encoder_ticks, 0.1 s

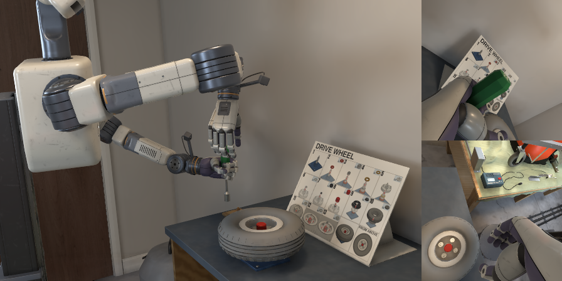R joints 102 22 -101 95 107 -99 -160, 499 -72 1192, 21 27 -94, -59 -73 -34, 39, tips 15 19 125, 21 73 126, 4 74 126, -12 75 121, -28 77 109. L joints 26 52 -61 97 63 16 79, 557 130 1066, 25 -97 -3, -97 -25 6, 14, tips 15 -7 124, 20 -37 70, 6 -36 69, -9 -34 62, -17 -28 76. Torso joints 880. Base. Camera 85 -1429 1562, 24 94 -24, 96 -26 -6
3213,2297,902,3128,3264,920,228,39,15,19,125,21,73,126,4,74,126,-12,75,121,-28,77,109,2339,2635,1358,3151,2763,2236,2952,14,15,-7,124,20,-37,70,6,-36,69,-9,-34,62,-17,-28,76,880,0,0,2048

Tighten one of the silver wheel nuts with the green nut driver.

3213,2298,902,3128,3263,920,228,39,15,19,124,21,73,126,4,74,126,-12,75,121,-28,77,109,2521,2644,1161,3134,2627,2276,3156,16,15,-7,124,20,-38,67,6,-39,63,-8,-39,59,-15,-28,76,880,0,0,2048
